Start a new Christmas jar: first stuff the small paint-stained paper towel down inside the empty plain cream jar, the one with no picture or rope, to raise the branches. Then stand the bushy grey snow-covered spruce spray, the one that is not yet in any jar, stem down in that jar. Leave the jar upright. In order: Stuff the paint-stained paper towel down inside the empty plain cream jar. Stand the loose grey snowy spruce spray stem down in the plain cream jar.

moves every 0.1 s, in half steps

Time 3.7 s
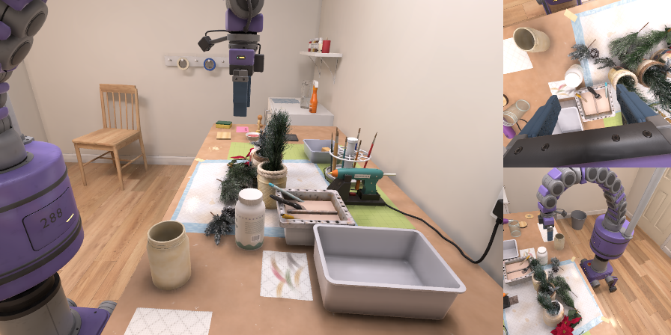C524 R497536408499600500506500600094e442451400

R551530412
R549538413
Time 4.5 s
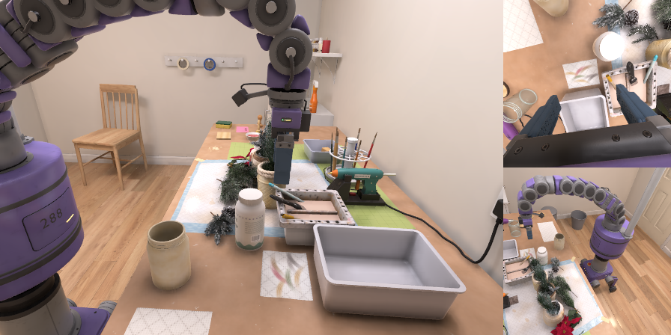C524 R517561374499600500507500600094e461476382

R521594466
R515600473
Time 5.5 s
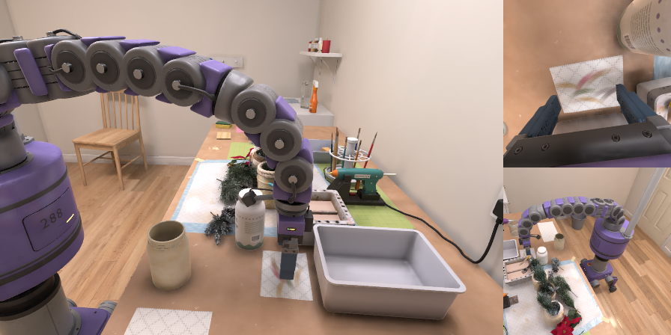C524 R522609367499600500507500600094e473513378

R500506502
hold
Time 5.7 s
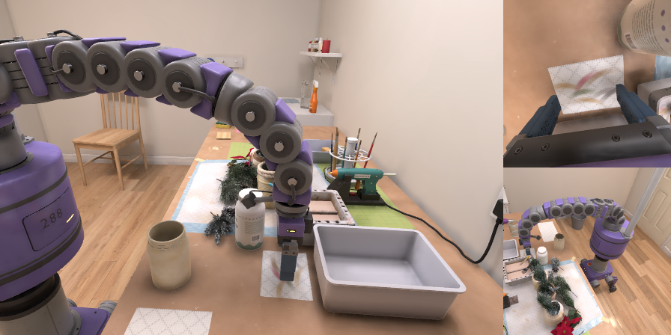C524 R522610367500600500507500600094e473514378

hold
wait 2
R498494500
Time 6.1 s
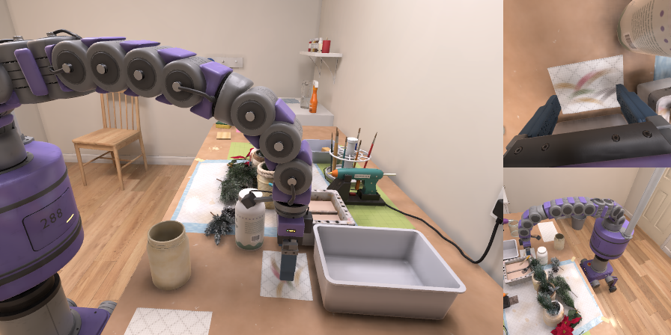C524 R522610367500600500507500600094e473514378

R496494499
hold
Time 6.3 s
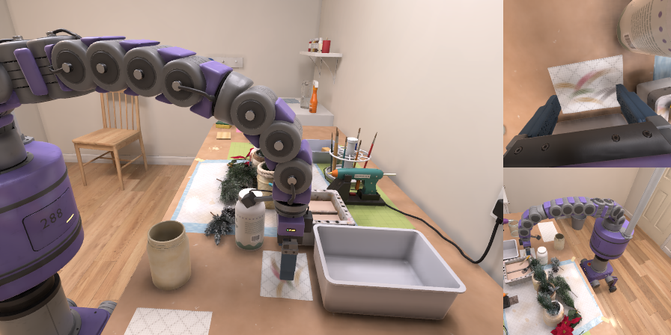C524 R522609367500600500507500600094e472513378

R498496500
hold
hold
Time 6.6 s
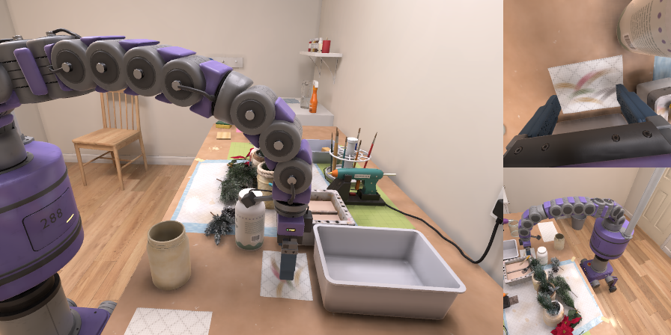C524 R522609367500600500507500600094e472513378

R499516498e503528505
R499534496500502498500
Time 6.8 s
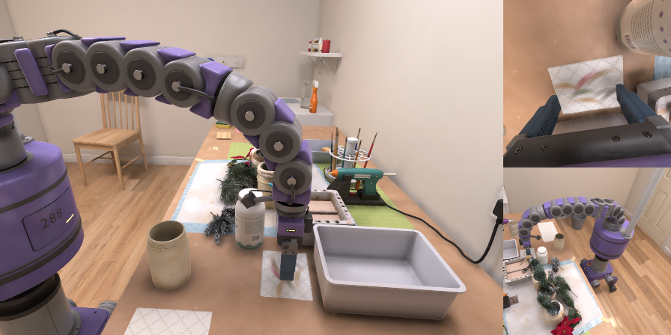C524 R522611367500600500507500600094e473515378

R501540496
R500536498
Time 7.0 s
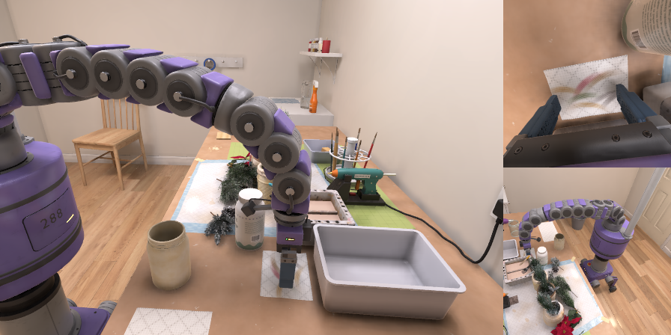C524 R522615367500600500508500600094e473519378

R499526498500500500500
R498514500
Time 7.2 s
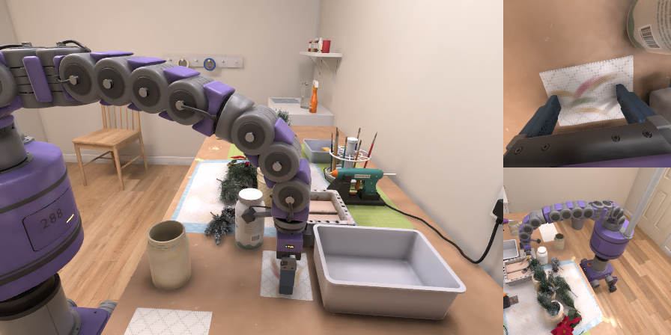C524 R522619366500600500508500600094e473522378

hold
hold
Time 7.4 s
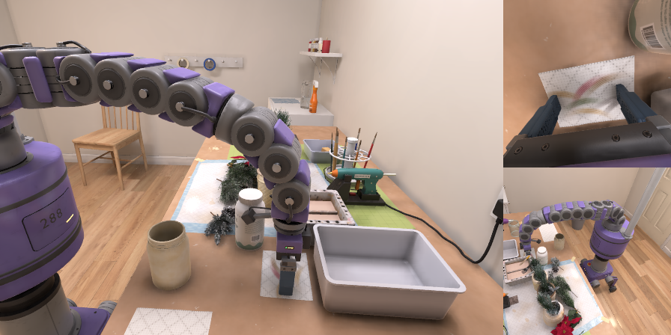C524 R522619366500600500508500600094e474523378

R498502500500500500490
R498502500500500500490
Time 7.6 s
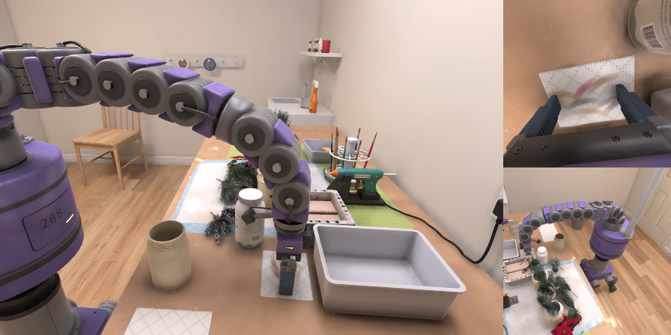C524 R522619366500600500508500600093e474523378

R498502500500500500490
R498502500500500500490
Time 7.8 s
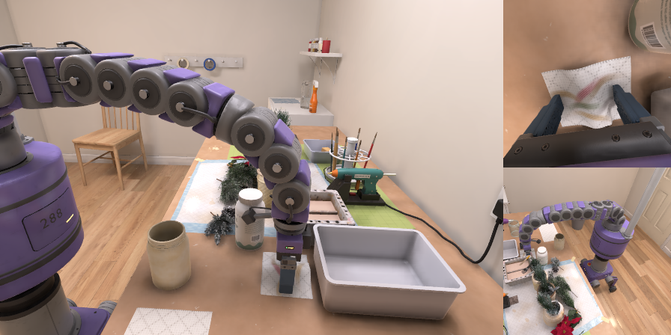C524 R522619366500600500508500600084e474523378

R498502501500500500490
R498502501500500500490
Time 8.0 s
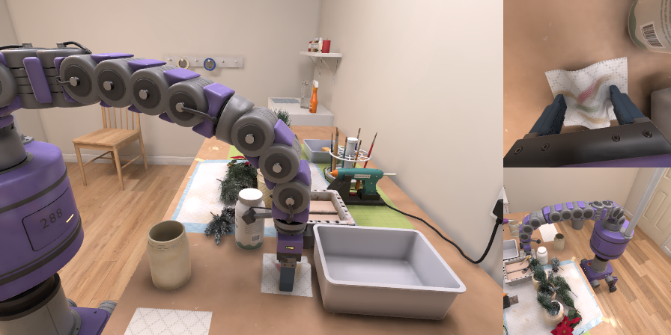C524 R522619366500600500508500600074e474523378

R496502499500500500490
R496502499500500500490
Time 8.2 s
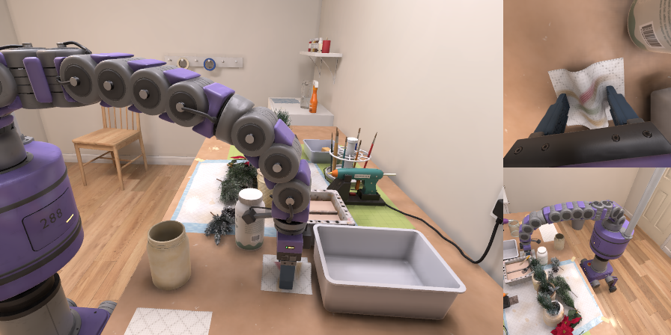C524 R522619367500600500508500600064e474523378

R496502499500500500490
R498502500500500500490
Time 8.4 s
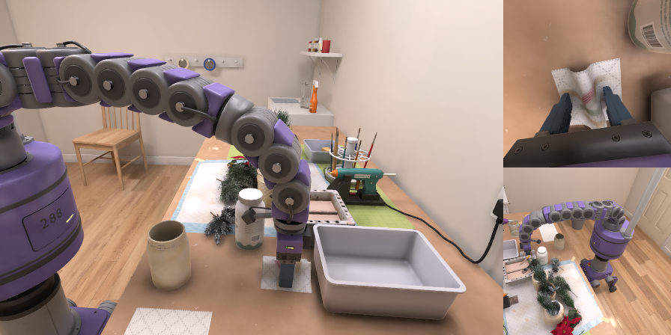C524 R522619366500600500508500600054e474523378

R498502500500500500490
R496502501500500500490
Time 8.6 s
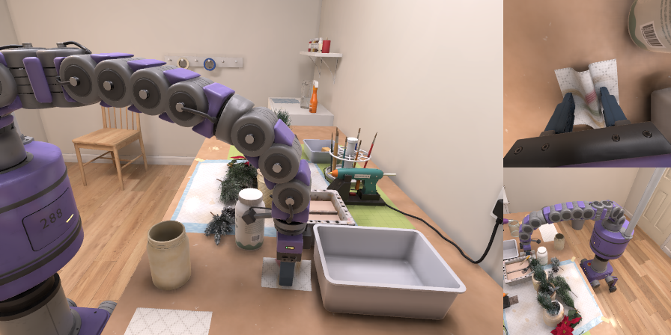C524 R522619366500600500508500600044e474523378

R496502501500500500490
R498502500502500500490
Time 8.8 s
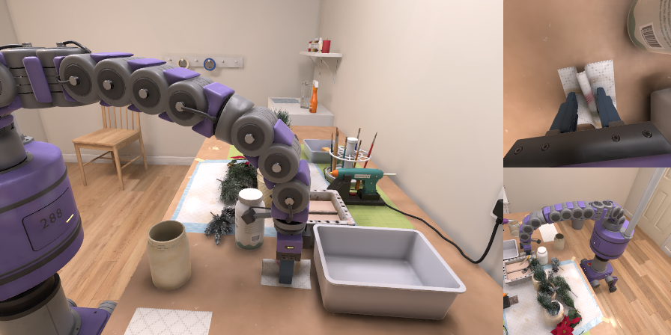C524 R522619367500600500509500600034e473523378

R498502500502500500490
R498502500500500500490
